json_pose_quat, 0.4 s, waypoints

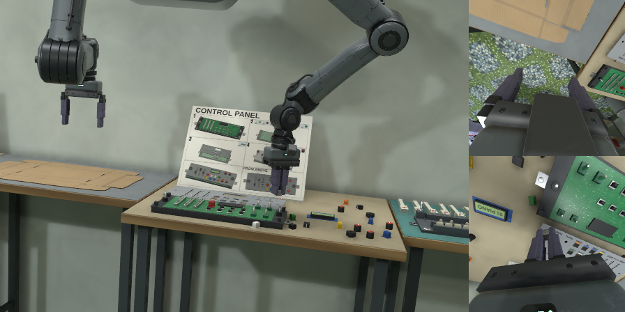R 222 -288 72, 0 0 -100, -43 90 0, 11. L 253 300 215, 0 0 -100, 0 -100 0, 94. Base. Camera -1247 -235 401, 99 5 -16, 7 -99 8
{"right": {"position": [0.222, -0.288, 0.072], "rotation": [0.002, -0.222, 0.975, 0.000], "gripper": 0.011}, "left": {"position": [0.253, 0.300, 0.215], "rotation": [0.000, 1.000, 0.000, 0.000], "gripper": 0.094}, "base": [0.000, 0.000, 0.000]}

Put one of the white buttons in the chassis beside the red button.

{"right": {"position": [0.183, -0.204, 0.080], "rotation": [-0.001, -0.480, 0.877, -0.001], "gripper": 0.000}}
